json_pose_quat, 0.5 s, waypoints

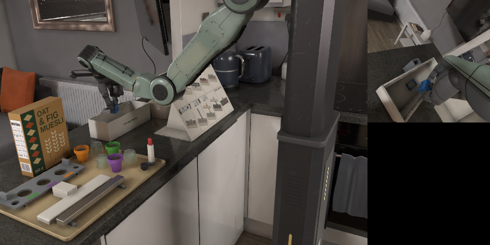R 706 -91 133, -16 -6 -99, 35 -94 0, 17, tips 19 31 148, 20 80 150, 8 54 75, -14 51 67. Base. Camera -299 975 603, 49 -79 -37, -86 -51 -4
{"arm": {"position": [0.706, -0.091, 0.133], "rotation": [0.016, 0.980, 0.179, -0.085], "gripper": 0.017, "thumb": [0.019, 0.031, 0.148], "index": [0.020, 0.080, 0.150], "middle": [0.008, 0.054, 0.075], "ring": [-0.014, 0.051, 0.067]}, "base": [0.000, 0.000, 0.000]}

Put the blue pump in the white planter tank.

{"arm": {"position": [0.725, -0.114, 0.111], "rotation": [0.003, 0.996, 0.014, -0.085], "gripper": 0.002, "thumb": [0.022, 0.049, 0.143], "index": [0.023, 0.061, 0.145], "middle": [0.008, 0.053, 0.076]}}
